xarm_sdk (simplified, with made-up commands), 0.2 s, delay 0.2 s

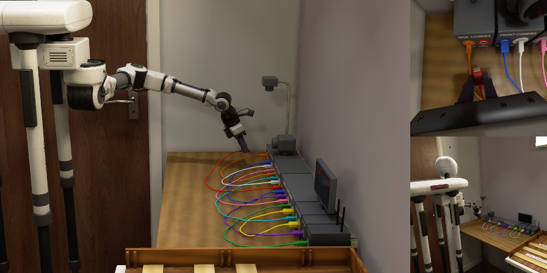R 804 350 81, 43 9 -90, 21 -98 0, 20. Base. Camera 590 -1668 728, 2 96 -28, 100 -2 1
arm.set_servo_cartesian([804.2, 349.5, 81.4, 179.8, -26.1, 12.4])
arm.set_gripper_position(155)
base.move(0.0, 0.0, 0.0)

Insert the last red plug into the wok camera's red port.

arm.set_servo_cartesian([853.0, 341.5, 57.5, 180.1, -26.2, 0.8])
arm.set_gripper_position(0)
